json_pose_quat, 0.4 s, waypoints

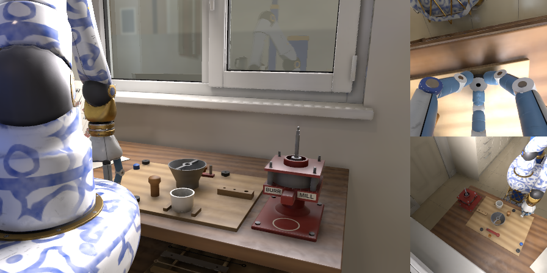R 366 162 24, 0 0 -100, 63 78 0, 18, tips 0 -17 146, 14 8 146, -15 9 146. Camera -244 -387 352, 89 41 -23, 42 -91 0
{"arm": {"position": [0.366, 0.162, 0.024], "rotation": [0.002, -0.334, -0.943, 0.001], "gripper": 0.018, "thumb": [0.000, -0.017, 0.146], "index": [0.014, 0.008, 0.146], "middle": [-0.015, 0.009, 0.146]}}

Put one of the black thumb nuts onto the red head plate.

{"arm": {"position": [0.374, 0.142, 0.048], "rotation": [0.002, -0.330, -0.944, 0.001], "gripper": 0.003, "thumb": [0.000, 0.000, 0.137], "index": [-0.007, -0.004, 0.132], "middle": [0.006, -0.003, 0.132]}}
